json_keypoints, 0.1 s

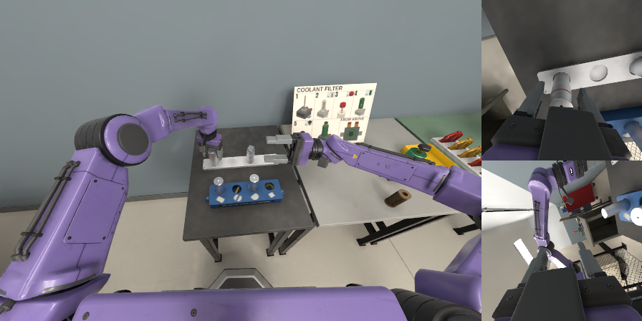R 472 -98 268, 1 100 0, -22 0 -98, 60. L 628 119 69, 0 0 -100, -31 -95 0, 66. Camera 127 -2 637, 63 -1 -77, -2 -100 0
{"right": {"points": [470.6, -218.4, 267.9, 480.3, -98.5, 307.1, 463.0, -98.4, 228.6]}, "left": {"points": [628.4, 118.8, 189.3, 614.7, 78.0, 69.2, 641.8, 160.0, 69.3]}}

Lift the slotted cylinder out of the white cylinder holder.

{"right": {"points": [470.4, -218.3, 268.1, 480.0, -98.4, 307.3, 462.7, -98.3, 228.7]}, "left": {"points": [628.4, 118.7, 190.1, 621.2, 96.9, 70.1, 635.7, 140.9, 70.1]}}
